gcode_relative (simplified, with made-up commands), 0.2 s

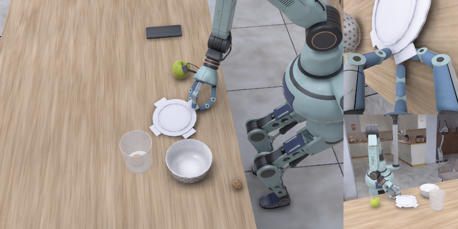R 405 64 784, 41 60 -69, -40 -56 -72, 32, tips 0 -27 146, 20 12 146, -19 11 146. Camera 538 1136 2040, -2 -64 -77, -100 8 -4

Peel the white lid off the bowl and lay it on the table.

G91 G1 X-2.1 Y-1.9 Z0.6 A-5.8 B4.2 C-0.2 S48.1
M100 (thumb) 0.0 1.8 0.1
M100 (index) -2.5 -1.3 0.1
M100 (middle) -0.8 -0.2 -0.9
